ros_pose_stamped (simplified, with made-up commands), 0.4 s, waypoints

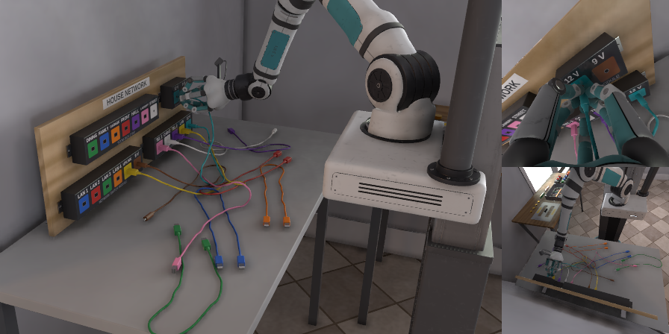R 709 -339 179, 96 1 -29, -29 0 -96, 5, tips 0 -16 144, 10 -2 145, 4 7 144, -5 6 143, -11 -2 145. Base. Camera -9 1155 707, 29 -86 -41, -94 -33 3
pose: {position: {x: 0.7091, y: -0.3392, z: 0.1788}, orientation: {x: -0.570, y: 0.568, z: -0.419, w: 0.422}}
gripper: {position: 0.0055}
thumb: {thumb_x: 0.0000, thumb_y: -0.0161, thumb_z: 0.1441}
index: {index_x: 0.0105, index_y: -0.0017, index_z: 0.1452}
middle: {middle_x: 0.0044, middle_y: 0.0065, middle_z: 0.1436}
ring: {ring_x: -0.0054, ring_y: 0.0063, ring_z: 0.1431}
little: {little_x: -0.0110, little_y: -0.0022, little_z: 0.1451}
base: {forward: 0.0000, left: 0.0000, turn_left: 0.000}

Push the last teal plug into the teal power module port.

pose: {position: {x: 0.7160, y: -0.3397, z: 0.1789}, orientation: {x: -0.570, y: 0.568, z: -0.419, w: 0.422}}
gripper: {position: 0.0264}
thumb: {thumb_x: 0.0000, thumb_y: 0.0097, thumb_z: 0.1252}
index: {index_x: -0.0269, index_y: 0.0091, index_z: 0.1088}
middle: {middle_x: -0.0160, middle_y: -0.0223, middle_z: 0.1102}
ring: {ring_x: 0.0155, ring_y: -0.0211, ring_z: 0.1108}
little: {little_x: 0.0267, little_y: 0.0077, little_z: 0.1088}
base: {forward: -0.0001, left: 0.0000, turn_left: 0.000}
